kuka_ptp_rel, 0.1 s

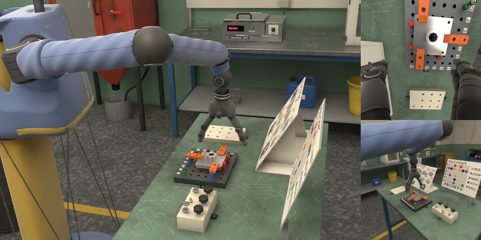R joints 103 24 -114 98 -70 10 -6, 773 -69 113, -2 1 -100, -98 18 2, 152, tips 0 -92 177, 15 90 178, -15 90 179. Torso joints 749. Base. Camera 871 -1678 945, -15 90 -42, 99 14 -6

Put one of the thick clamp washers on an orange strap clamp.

PTP_REL {A1 0.37, A2 0.38, A3 0.07, A4 0.38, A5 -0.16, A6 0.27, A7 -0.53}
GRIP(145.2)
SET_thumb({thumb_x 0.0, thumb_y 7.9, thumb_z 0.4})
SET_index({index_x 0.0, index_y -7.5, index_z 0.8})
SET_middle({middle_x 0.0, middle_y -8.6, middle_z 0.9})
